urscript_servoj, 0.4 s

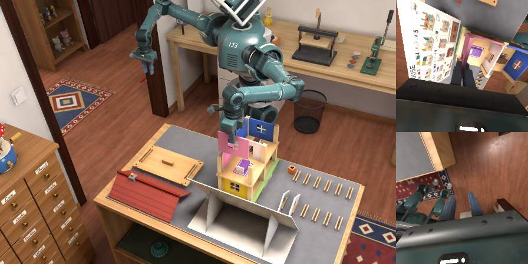R joints 121 52 -117 104 -73 84 17, 448 -259 286, 0 0 -100, 49 -87 0, 30. L joints 123 71 -107 75 -83 107 -55, 439 520 367, 0 -1 -100, -85 -53 0, 5. Torso joints 489. Base. Camera 1100 1501 1419, -35 -68 -65, -86 51 -6
servoj([2.1048, 0.9152, -2.0403, 1.8202, -1.2676, 1.4654, 0.2951]) # right
rq_move(186) # right
servoj([2.1531, 1.2421, -1.8636, 1.3046, -1.4561, 1.8657, -0.9624]) # left
rq_move(243) # left
set_torso([0.489])
set_base([0.000, 0.000, 0.0000])

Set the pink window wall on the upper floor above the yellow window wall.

servoj([2.1257, 1.2838, -1.8680, 1.3428, -1.4685, 1.8310, -1.0003]) # left
rq_move(255) # left
set_base([0.000, 0.000, 0.0002])
